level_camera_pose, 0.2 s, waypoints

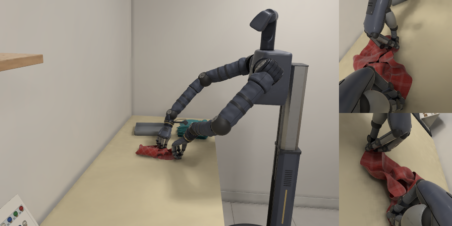R -13 712 1923, -15 99 0, -25 -4 -97, 0, tips 13 46 123, 21 49 125, 3 49 125, -13 47 122, -27 49 109. L 80 712 1789, -1 100 0, 81 1 -59, 0, tips 15 -45 125, 22 -50 126, 6 -47 125, -12 -47 122, -28 -49 109. Base. Camera 726, 1 24 97, 100 -3 0
R497678731485599500475496403000t500500500i500500500m500500500r500500500l500500500 L520678697499600500581501441000t500500500i500500500m500500500r500500500l500500500 B500500500

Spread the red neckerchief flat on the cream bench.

R497677731486599500475496403000t506525487i497483492m501493496 L520677697500600500581501441001t504468485i497518491m499508496r500499500
